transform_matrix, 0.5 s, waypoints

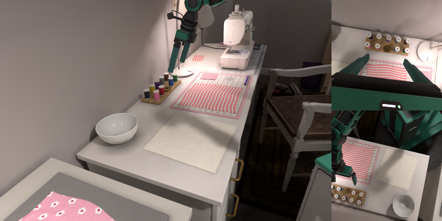R 955 375 914, 24 24 -94, 71 -70 0, 128. Camera 51 720 1241, 83 -24 -51, -33 -94 -8
matrix: 0.662 0.711 0.238 0.955 0.668 -0.704 0.242 0.375 0.340 -0.001 -0.941 0.914; gripper: 0.128

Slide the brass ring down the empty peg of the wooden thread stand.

done
